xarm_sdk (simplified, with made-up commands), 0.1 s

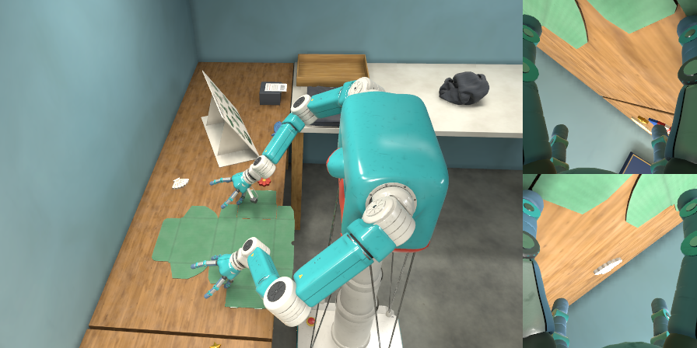R 542 -231 884, 74 1 -67, 67 1 74, 126, tips 0 -72 123, 72 0 123, 0 72 123, -72 0 123. L 535 165 885, 74 1 -67, -67 -2 -74, 126, tips 0 72 124, 73 0 123, 0 -73 123, -73 0 123. Base. Camera 249 984 2102, 9 -74 -67, -100 -8 -4
right.set_servo_cartesian([541.7, -231.0, 884.1, 132.3, 0.2, 90.8])
right.set_gripper_position(850)
right.move_thumb(0.0, -71.6, 123.5)
right.move_index(72.4, 0.0, 123.3)
right.move_middle(0.0, 72.4, 123.3)
right.move_ring(-72.4, 0.0, 123.3)
left.set_servo_cartesian([535.0, 164.7, 884.7, -132.2, -0.5, -88.9])
left.set_gripper_position(850)
left.move_thumb(0.0, 72.3, 123.6)
left.move_index(72.8, 0.0, 123.1)
left.move_middle(0.0, -72.8, 123.1)
left.move_ring(-72.8, 0.0, 123.1)
base.move(0.0, 0.0, 0.0)

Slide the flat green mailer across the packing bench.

right.set_servo_cartesian([512.4, -226.1, 882.7, 132.3, 0.2, 90.3])
right.move_thumb(0.0, -76.2, 121.6)
right.move_index(72.3, 0.0, 123.3)
right.move_middle(0.0, 72.3, 123.3)
right.move_ring(-72.3, 0.0, 123.3)
left.set_servo_cartesian([507.6, 169.0, 883.3, -132.1, -0.1, -89.4])
left.move_thumb(0.0, 76.9, 120.8)
